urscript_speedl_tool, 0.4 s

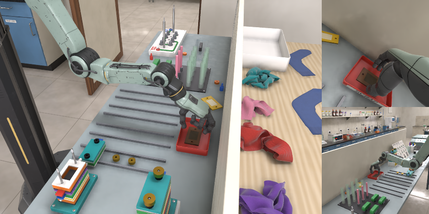R 130 681 796, 0 100 0, 97 0 -25, 64, tips 20 12 148, 31 94 150, 8 97 151, -13 51 69. Base. Camera 731, -1 59 81, 100 1 0

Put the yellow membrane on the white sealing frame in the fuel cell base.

speedl(in_tool([0.021, 0.001, -0.027, 0.00, 0.00, -0.04]), a=5)
rq_move(100)
set_thumb([-0.002, -0.012, -0.001])
set_index([-0.002, 0.019, 0.000])
set_middle([0.000, 0.016, -0.002])
set_ring([0.000, -0.003, 0.018])
set_base([0.000, 0.000, 0.000])
